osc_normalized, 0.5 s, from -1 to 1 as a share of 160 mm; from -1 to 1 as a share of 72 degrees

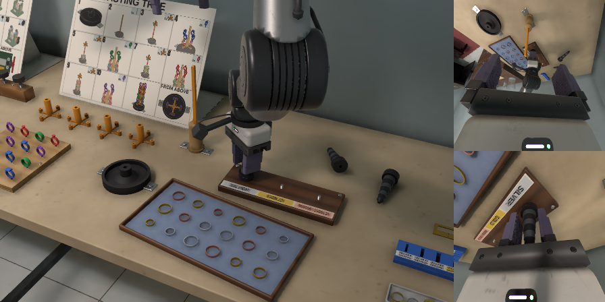R 130 -190 60, 0 0 -100, 67 75 0, 31. L 279 14 319, -20 -18 -96, 67 -74 0, 94. Base. Camera -669 -430 670, 77 27 -57, 34 -94 0

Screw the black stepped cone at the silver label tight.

[0.000, 0.003, -0.003, 0.000, 0.000, 0.427, 0.34, 0.000, 0.000, 0.000, 0.000, 0.000, 0.000, -1.00, 0.000, 0.000, 0.000]
